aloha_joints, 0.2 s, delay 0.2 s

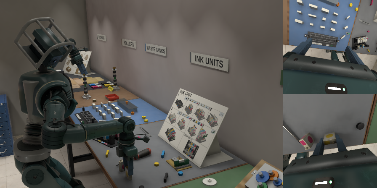R joints 113 106 -122 118 -100 84 12, 283 -473 41, 0 1 -100, 5 -100 -1, 37. L joints -1 85 47 121 108 -111 35, 316 387 319, 33 -16 -93, -2 -99 16, 110. Torso joints 369. Base. Camera -112 -1585 703, 38 89 -27, 92 -40 -4
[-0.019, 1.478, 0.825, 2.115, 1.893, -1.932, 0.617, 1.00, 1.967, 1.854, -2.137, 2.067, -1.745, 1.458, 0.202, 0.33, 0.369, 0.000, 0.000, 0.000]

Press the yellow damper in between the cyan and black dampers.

[-0.019, 1.478, 0.825, 2.113, 1.894, -1.932, 0.616, 1.00, 2.001, 1.852, -2.004, 2.131, -1.669, 1.614, 0.087, 0.22, 0.369, 0.000, 0.000, 0.000]
